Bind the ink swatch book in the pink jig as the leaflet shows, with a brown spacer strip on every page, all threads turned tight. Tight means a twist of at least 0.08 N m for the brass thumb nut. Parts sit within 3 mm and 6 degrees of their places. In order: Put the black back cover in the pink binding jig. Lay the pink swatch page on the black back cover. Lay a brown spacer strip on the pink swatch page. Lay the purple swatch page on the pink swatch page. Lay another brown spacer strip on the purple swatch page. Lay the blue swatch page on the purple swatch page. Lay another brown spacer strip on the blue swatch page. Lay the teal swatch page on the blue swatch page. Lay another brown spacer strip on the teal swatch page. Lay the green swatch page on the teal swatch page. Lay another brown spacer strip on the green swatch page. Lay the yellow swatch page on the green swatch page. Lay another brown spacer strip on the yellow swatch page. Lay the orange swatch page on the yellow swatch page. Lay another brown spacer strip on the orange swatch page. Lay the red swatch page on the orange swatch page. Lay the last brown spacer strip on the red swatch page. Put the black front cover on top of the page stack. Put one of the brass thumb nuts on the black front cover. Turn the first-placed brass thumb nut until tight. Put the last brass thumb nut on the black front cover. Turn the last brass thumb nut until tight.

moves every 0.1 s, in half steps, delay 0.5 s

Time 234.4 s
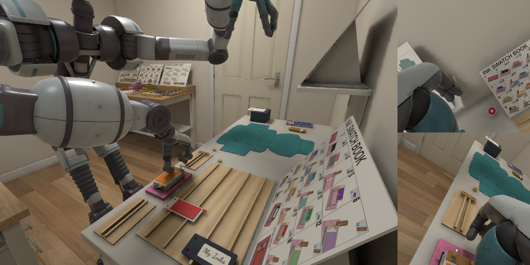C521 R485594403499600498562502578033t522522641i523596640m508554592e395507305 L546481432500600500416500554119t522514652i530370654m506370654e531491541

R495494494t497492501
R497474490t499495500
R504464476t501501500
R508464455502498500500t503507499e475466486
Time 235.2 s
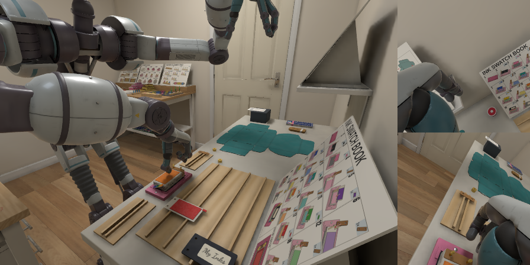C521 R485590401499600498562503578044t520511642i523596640m508554593e394506304 L547482431500600500416500554119t522514652i530370654m506370654e531491541

R514506396502494500500e467504493
R515512408500494500500
R511526429
R509536449500496500500
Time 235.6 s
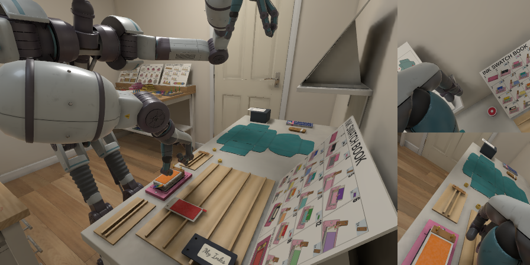C521 R487586385500600499559501581035t523520640i523596640m508554593e387500301 L546481431500600500416500554119t522514652i530370654m506370654e531491541

R503540474
R501534488
R500518498
R500506500
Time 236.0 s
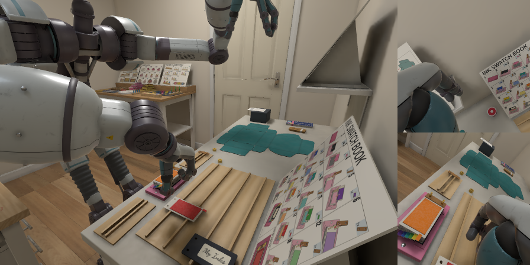C521 R490588364500600500555500583034t524520639i523596640m508554593e379501300 L546481431500600500416500554119t522514652i530370654m506370654e531491541

hold
hold
R500518502500498500500
R502532504e511510505
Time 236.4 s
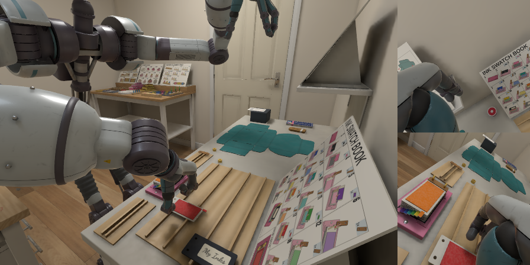C521 R491595359500600500554500584034t524520639i523596640m508554593e379506301 L547481431500600500416500554119t522514652i530370654m506370654e531491541

R500534504e511510505
R502522502
R498518500
R500508500
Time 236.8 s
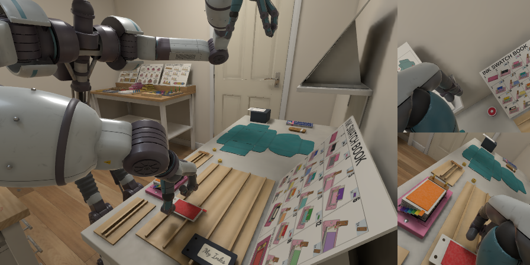C521 R491596359500600500554500584034t524520639i523596640m508554593e379506301 L546481431500600500416500554119t522514652i530370654m506370654e531491541

hold
Rt499500500
hold
hold
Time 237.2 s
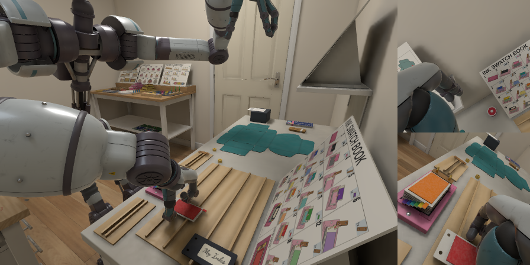C521 R491602359500600500553500585034t524520639i523596640m508554593e381508302 L547482431500600500416500554119t522514652i530370654m506370654e531491541

Rt501503495i501497495
Rt501505495i501495495
R500502500i501495496
Rt500499501i500500499
Rt500499502i500499500
Rt500501502i500498500m500500497
Rm500499496
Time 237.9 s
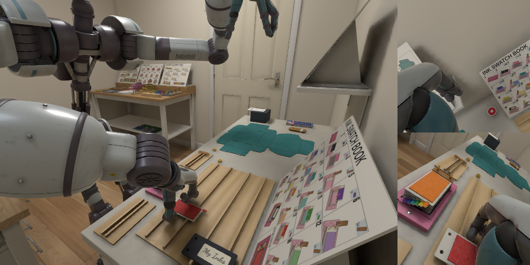C521 R491602359500600500553500585033t523521638i524595639m508554593e381509302 L546482431500600500416500554119t522514652i530370654m506370654e531491541

Rt500504498i500496499
Rm500500496
R500500500t500503497
R500498500m500500497
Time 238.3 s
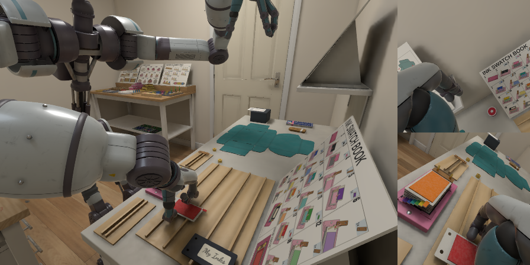C521 R491603359500600500553500585030t524523636i524592635m508554593e381509302 L546481431500600500416500554119t522514652i530370654m506370654e531491541

R500496500m500501498
Rt501504499i501495499m500501498
R500496500
hold
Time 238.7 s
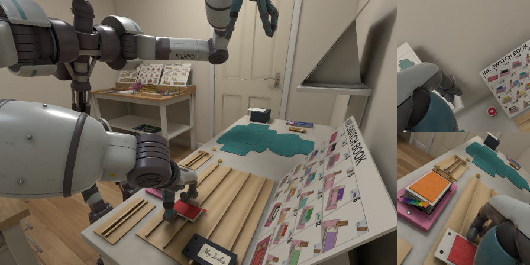C521 R491602359500600500553500585027t524525635i525591635m508553588e381509302 L546481431500600500416500554119t522514652i530370654m506370654e531491541

hold
hold
hold
R500492500
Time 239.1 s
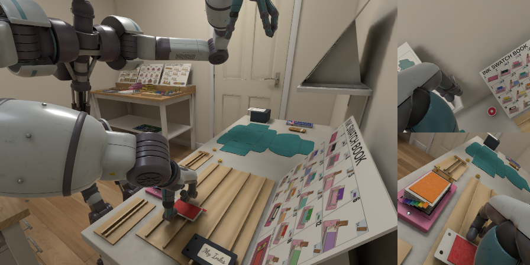C521 R491602359500600500553500585027t524525634i525590635m508555585e381509302 L546481431500600500416500554119t522514652i530370654m506370654e531491541

R500484500500504500500
R498470502498522500500
R497460506498542500500
R492456517498550498500e471454487
R486462523498550498500e469470491
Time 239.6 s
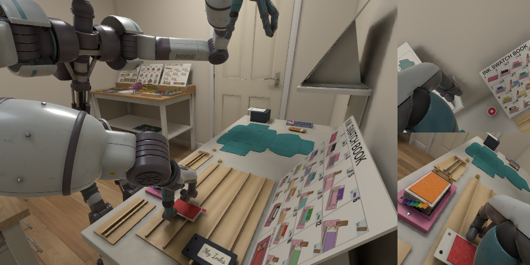C521 R491602359500600500553500585027t525525634i525590635m508555584e381508302 L546481431500600500416500554119t522514652i530370654m506370654e531491541

R483470532500548500500e466506497
R483478536500548500500e462540502
R480488540500550500500e469556507
R480492542498554500500
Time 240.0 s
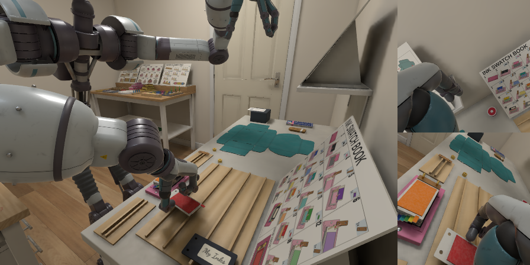C521 R491595360500600499570501572027t525525634i525590635m508555584e377504300 L547482431500600500416500554119t522514652i530370654m506370654e531491541

R478494546498556498500
R477500551498558498500
R477500549496558500500
R479502548496556500500e542554520
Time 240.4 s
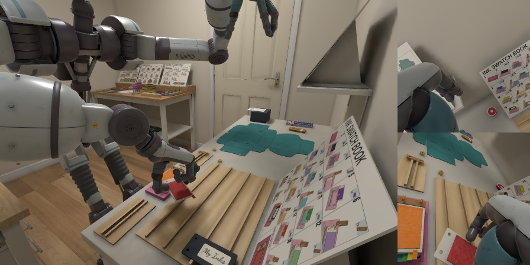C521 R487589367499600498590501543027t525525634i525590635m508555584e371504299 L546482431500600500416500554119t522514652i530370654m506370654e531491541

R479504548496556500500e555556525
R479504548496556500500e563560532
R480506542496552502500e564560536
R483512534496542502500e556552535
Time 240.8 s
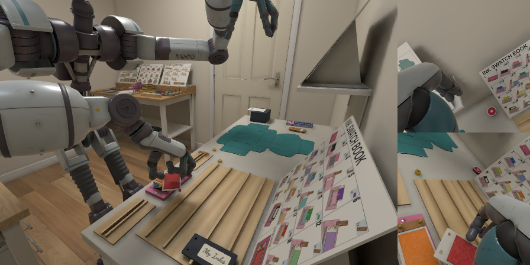C521 R483588376500600498600500503027t524525634i525590635m508555584e369515302 L546482431500600500416500554119t522514652i530370654m506370654e531491541

R488514523496530502500e543540528
R493510513496516502500
R495506507498506502500
hold
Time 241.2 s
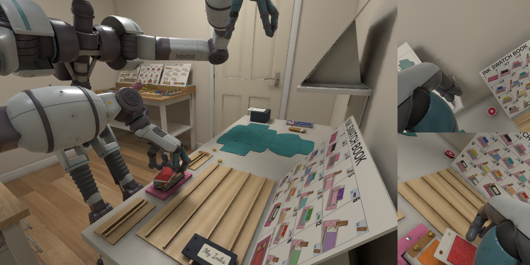C521 R478588386500600498593499464027t524525634i525590635m508555584e378527306 L546481431500600500416500554119t522514652i530370654m506370654e531491541

hold
R500502500498500502500
hold
hold
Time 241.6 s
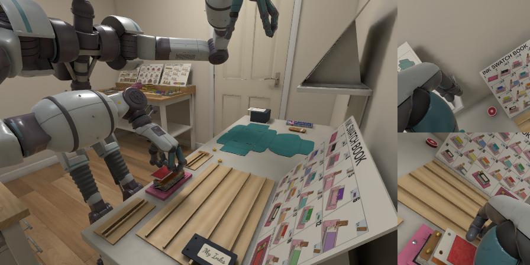C521 R476590390499600497585499447027t524525634i525590635m508555584e386535312 L547482431500600500416500554119t522514652i530370654m506370654e531491541

R507502509502502500500
R514504517
R514508515502502500500
R509508509
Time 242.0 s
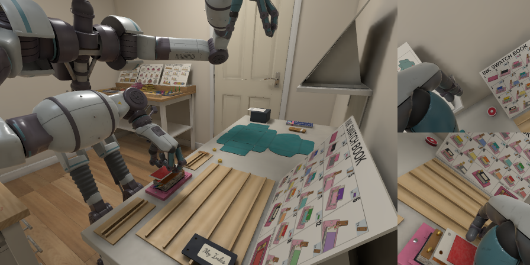C521 R476590390498600497584500446027t524525634i525590635m508555584e387535312 L546481431500600500416500554119t522514652i530370654m506370654e531491541

R504506504
R500506502
R500508500
R500510500
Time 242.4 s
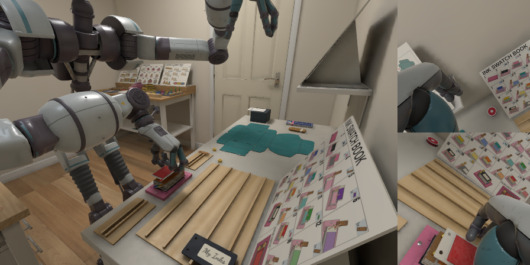C521 R478591393498600498584500446027t524525634i525590635m508555584e389537314 L546481431500600500416500554119t522514652i530370654m506370654e531491541

hold
hold
hold
R498504500
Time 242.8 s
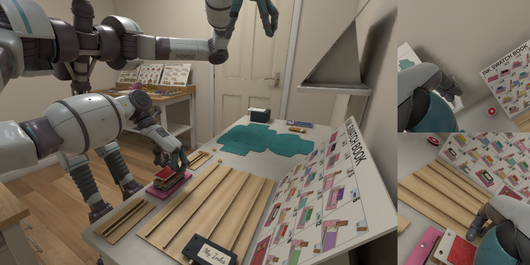C521 R479592393498600498584500445027t524525634i525590635m508555584e390538315 L546481431500600500416500554119t522514652i530370654m506370654e531491541

R498506500
R500510500502500500500
R500510500
R500508500
R500500500
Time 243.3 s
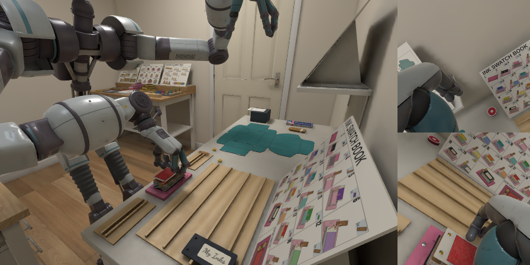C521 R479593393498600498584500445027t524525634i525590635m508555584e390539315 L546482431500600500416500554119t522514652i530370654m506370654e531491541

hold
hold
hold
R500500500
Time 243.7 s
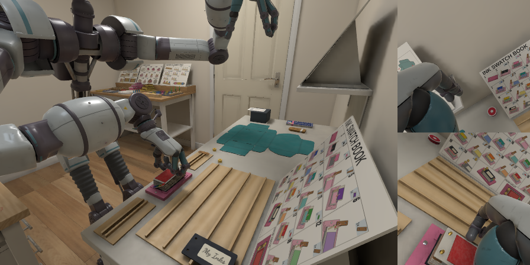C521 R479595393499600499584500445027t525525634i525590635m508555584e389539315 L546481431500600500416500554119t522514652i530370654m506370654e531491541

hold
hold
R500500500498500500500
hold
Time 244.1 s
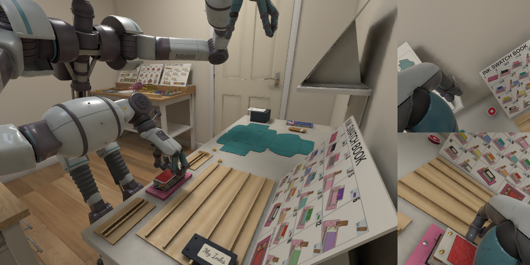C521 R479595393499600499584501445027t525525634i525590635m508555584e388540315 L546482431500600500416500554119t522514652i530370654m506370654e531491541

R500500500498500500500
hold
R500500502
hold
hold
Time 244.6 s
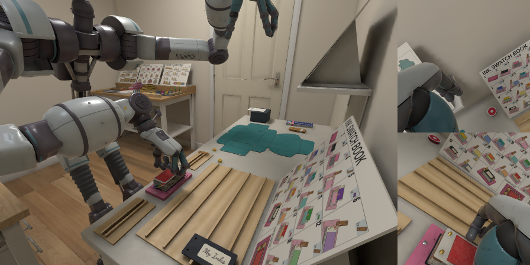C521 R479595393498600498584500445027t525525634i525590635m508555584e389540315 L546481431500600500416500554119t522514652i530370654m506370654e531491541

hold
hold
R500502498
R500504498500498500500
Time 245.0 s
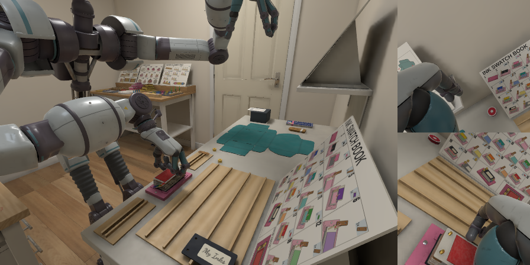C521 R479595393498600498584500445027t524525634i525590635m508555584e389540315 L546481431500600500416500554119t522514652i530370654m506370654e531491541

R500504500
R500502500
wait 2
Rt500502499i500498499
Rt501500500i500499500
Rt500499500i500501500
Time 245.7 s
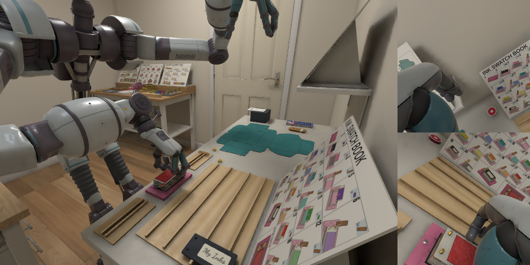C521 R479595393498600498584500446027t524525634i525590635m508555584e389540315 L546481431500600500416500554119t522514652i530370654m506370654e531491541

hold
Rt500498500i500502500
Ri500502500
Rt500495505i499504504
Rt498496505m500500502
Rt498498504i499502504m500499505
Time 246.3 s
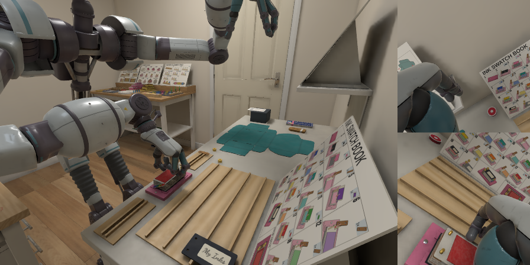C521 R479595393498600498584500446027t525525634i525590635m508555584e389540315 L546481431500600500416500554119t522514652i530370654m506370654e531491541

Rm500499506
R500498500t499501500m500500505
R500494500t501501499m500500504
R500486500
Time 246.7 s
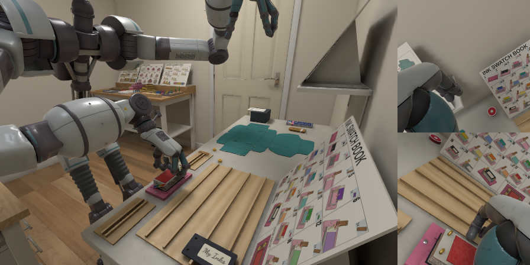C521 R479595393498600498584500446031t525522635i525593636m508555584e389540315 L546481431500600500416500554119t522514652i530370654m506370654e531491541

R500476500
R505468510500492500500
R515464527502476500500
R529470547502458500500e532470495
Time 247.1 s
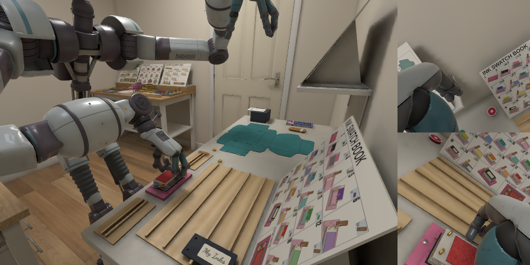C521 R479595393498600498584500446034t523520639i524595640m508554590e389540315 L546482431500600500416500554119t522514652i530370654m506370654e531491541

R541482568502446500500e546472501
R548492582502440500500e555478511
R551498585502438500500e558482514
R553500585504438500500e560480516
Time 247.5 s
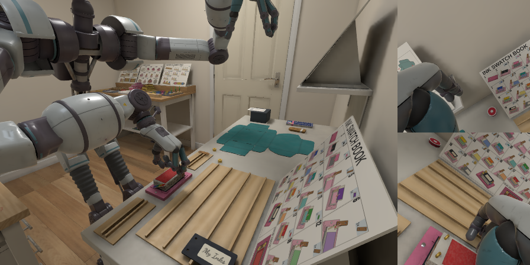C521 R479591394499600498585500448033t524521638i524595640m508554593e390538315 L546481431500600500416500554119t522514652i530370654m506370654e531491541

R551500587504438500500e562480520
R551498587504438500500e567476524
R551498587504438500500e571472527
R550504583504440500500e573470531
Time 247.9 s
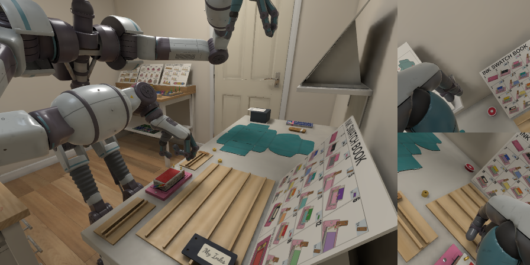C521 R486586407499600497598501481033t524521638i524595640m508554593e399533315 L546481431500600500416500554119t522514652i530370654m506370654e531491541

R548508582506440499500e574470537
R543518570506446499500e566474536
R533530553504454500500e552484533
R521538534504464500500e533494525
